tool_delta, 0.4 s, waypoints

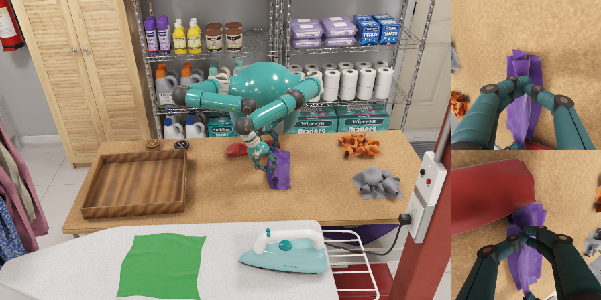R 155 1038 1463, 44 90 -4, 90 -44 -8, 0, tips 0 -5 142, 12 4 144, -12 6 145. L 130 1036 1291, 44 89 -9, -89 45 7, 0, tips 0 3 141, 12 -1 142, -12 -8 146. Base. Camera 1102, -3 58 81, 100 5 0

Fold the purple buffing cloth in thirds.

R501479512494500500500t500516491i500488494m500487493 L499519512505506500500t500488493i500507496m500516492 B500500500
